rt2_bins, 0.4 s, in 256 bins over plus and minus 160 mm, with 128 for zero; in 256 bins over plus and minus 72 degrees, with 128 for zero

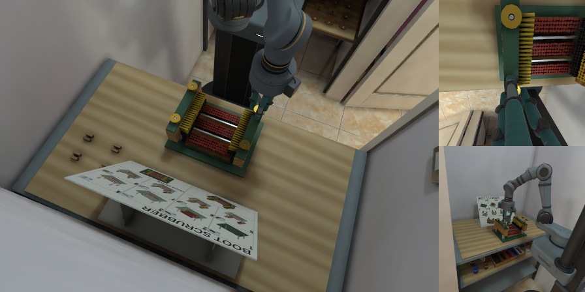R 433 190 154, -1 0 -100, 66 -75 0, 27. Base. Camera 887 208 838, -40 -11 -91, -37 93 5

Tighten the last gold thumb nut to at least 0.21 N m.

0 127 128 128 128 127 43 213 128 128 128
